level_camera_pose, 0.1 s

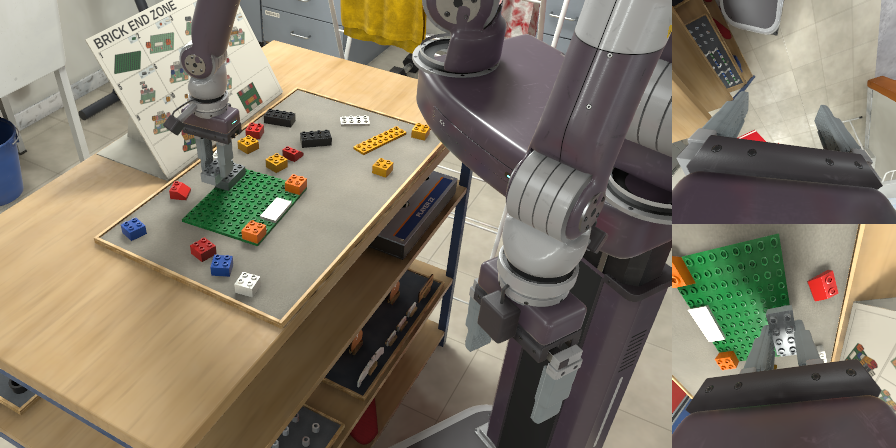R -215 761 1123, 1 100 1, -91 0 42, 30. L 185 573 479, 0 100 0, 49 0 -87, 94. Base. Camera 832, 1 62 78, 100 -1 0
R446690531501600501409500542030 L546643370500600500549500413094 B500500500

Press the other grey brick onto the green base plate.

R442692520501600500409501542021
